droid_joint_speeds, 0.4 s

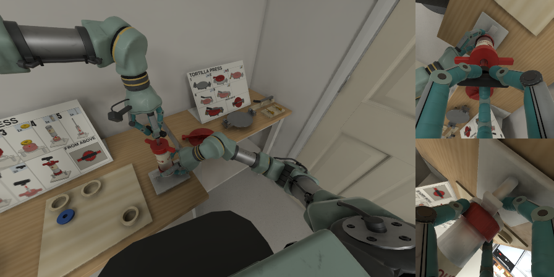R joints 40 33 -50 112 -137 68 33, 502 -11 53, 32 72 -61, -92 8 -38, 61, tips 0 -33 146, 31 18 147, -37 28 148. L joints 119 10 -109 85 -89 97 114, 498 7 260, 0 0 -100, 23 97 -1, 18, tips 0 16 145, 14 -5 144, -18 -10 145. Torso joints 342. Base. Camera 103 -29 573, 68 -25 -69, -35 -94 0

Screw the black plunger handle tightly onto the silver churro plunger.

[0.00, 0.00, 0.00, 0.00, 0.00, 0.00, 0.00, 0.68, 0.000, 0.000, 0.000, 0.000, 0.000, 0.000, 0.000, 0.000, 0.000, -0.02, 0.00, -0.01, -0.04, -0.01, 0.02, -1.65, 0.98, 0.000, -0.011, -0.007, -0.015, 0.001, -0.008, 0.012, 0.010, -0.010, 0.000, 0.000, 0.000, 0.000]
